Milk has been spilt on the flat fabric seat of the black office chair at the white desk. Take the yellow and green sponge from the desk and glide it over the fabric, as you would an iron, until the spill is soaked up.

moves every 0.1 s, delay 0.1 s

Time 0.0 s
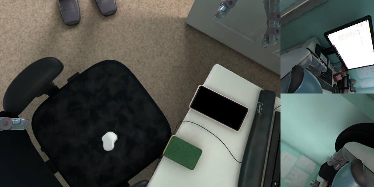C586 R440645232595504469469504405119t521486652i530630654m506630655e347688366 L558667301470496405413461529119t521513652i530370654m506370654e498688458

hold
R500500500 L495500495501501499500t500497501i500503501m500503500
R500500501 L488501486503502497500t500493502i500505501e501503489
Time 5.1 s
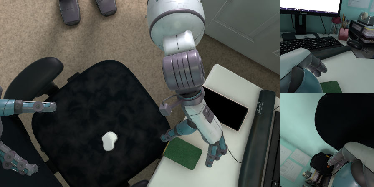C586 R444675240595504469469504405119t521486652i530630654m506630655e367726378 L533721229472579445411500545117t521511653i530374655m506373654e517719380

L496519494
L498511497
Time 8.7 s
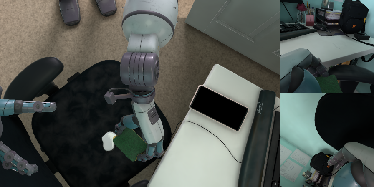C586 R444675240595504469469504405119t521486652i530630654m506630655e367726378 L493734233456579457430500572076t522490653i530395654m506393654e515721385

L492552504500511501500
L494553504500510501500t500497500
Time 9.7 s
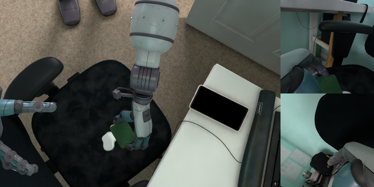C586 R444675240595504469469504405119t521486652i530630654m506630655e367727378 L486783237447579468447499585077t522491653i530395654m506392655e519720389

hold
Lt500496500
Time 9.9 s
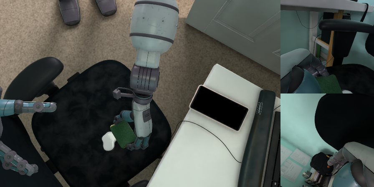C586 R444675240595504469469504405119t521486652i530630654m506630655e367726378 L486784237447579467447500585077t522491653i530395654m506392655e519720389

hold
L499500499
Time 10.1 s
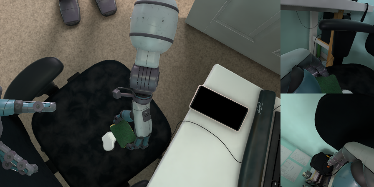C586 R444675240595504469469504405119t521486652i530630654m506630655e367726378 L486784238447579467447500585077t522491653i530395654m506392655e518720389

L491503494
L482507488
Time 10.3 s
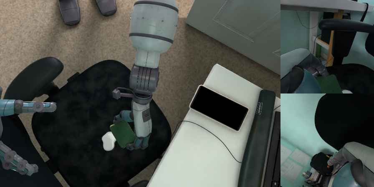C586 R444675240595504469469504405119t521486652i530630654m506630655e367726378 L486784237448579467447500585077t522491653i530395654m506392655e518720389

L476509485
L477507486
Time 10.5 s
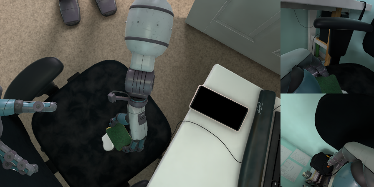C586 R444675240595504469469504405119t521486652i530630654m506630655e367727378 L480786233447579468447499585077t522491653i530395654m506392655e512721384

L482505489
L488504492
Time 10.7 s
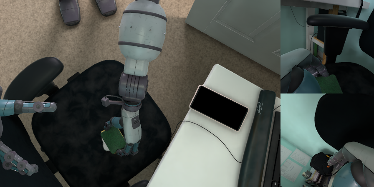C586 R444675240595504469469504405119t521486652i530630654m506630655e367727378 L476787231447579468447499585077t522491653i530395654m506392655e510722383

L493505496
L496504498
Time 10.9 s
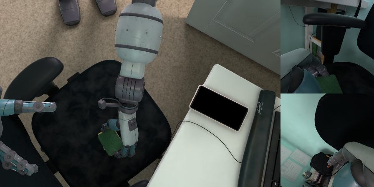C586 R444675240595504469469504405119t521486652i530630654m506630655e367727378 L474788230447579468447499585077t522491653i530395654m506392655e507722381

L498503499
L498503499
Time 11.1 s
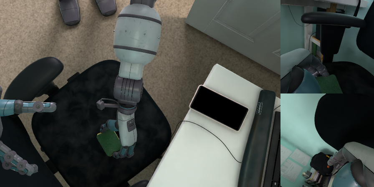C586 R444675240595504469469504405119t521486652i530630654m506630655e367727378 L473789229447579467447500585077t522491653i530395654m506392655e506722380

L498503499
L498503498
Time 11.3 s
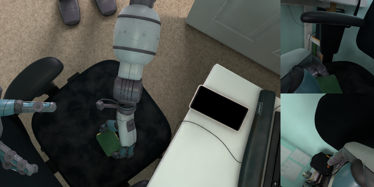C586 R444675240595504469469504405119t521486652i530630654m506630655e367727378 L473790229448579467447500585077t522491653i530395654m506392655e505722380

L497502498
L497503499
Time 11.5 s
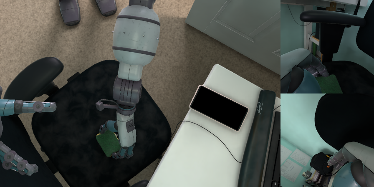C586 R444675240595504469469504405119t521486652i530630654m506630655e367727378 L472790229447579467447499585077t522491653i530395654m506392655e505722379

L498503499
L498503498
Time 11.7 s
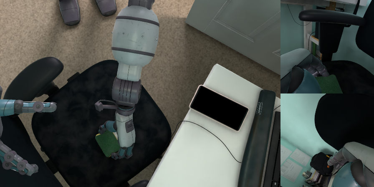C586 R444675240595504469469504405119t521486652i530630654m506630655e367727378 L472791229447579468447499585077t522491653i530395654m506392655e505722379

L496502497
L495501497
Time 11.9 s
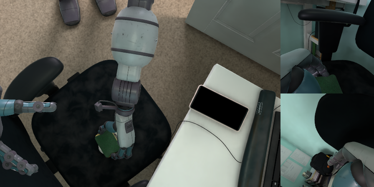C586 R444675240595504469469504405119t521486652i530630654m506630655e367727378 L471791228447579468447499585077t522491653i530395654m506392655e504722378

L494500496
L493500496
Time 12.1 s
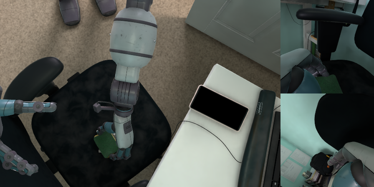C586 R444675240595504469469504405119t521486652i530630654m506630655e367727378 L470791227447579468447499585077t522491653i530395654m506392655e502722377

L491500495
L491501494
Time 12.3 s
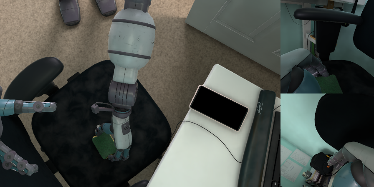C586 R444675240595504469469504405119t521486652i530630654m506630655e367727378 L468791226447579468447499585077t522491653i530395654m506392655e501722376

L490501493
L489501494
